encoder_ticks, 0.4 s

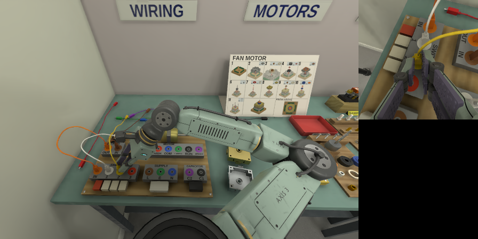R joints 61 88 -77 141 119 -64 148, 476 195 65, -20 62 -76, 95 32 1, 12. Torso joints 620. Base. Camera 239 2 505, 73 2 -69, 2 -100 0
2745,3045,1174,3648,3400,1316,3737,12,620,0,0,2048

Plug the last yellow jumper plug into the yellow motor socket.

2754,3043,1187,3645,3414,1304,3728,25,620,0,0,2048
